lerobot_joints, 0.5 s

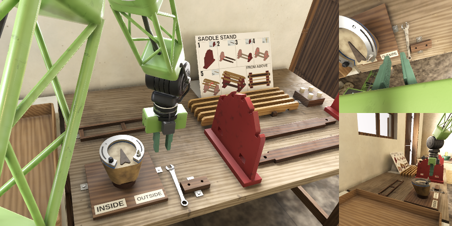R joints 2 28 115 1 37 141, 742 -26 144, 0 1 -100, 58 -81 -1, 24. Torso joints 561. Base. Camera 173 -189 692, 79 21 -57, 30 -95 7
{"j1.pos": 2.4, "j2.pos": 28.5, "j3.pos": 114.5, "j4.pos": 0.9, "j5.pos": 37.2, "j6.pos": 141.2, "grip.pos": 23, "t1.pos": 560.6, "forward.pos": 0.0, "left.pos": 0.0, "turn_left.pos": 0.0}

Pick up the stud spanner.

{"j1.pos": 5.8, "j2.pos": 37.2, "j3.pos": 114.2, "j4.pos": 0.6, "j5.pos": 28.5, "j6.pos": 139.6, "grip.pos": 23, "t1.pos": 560.8, "forward.pos": 0.1, "left.pos": -0.1, "turn_left.pos": 0.0}
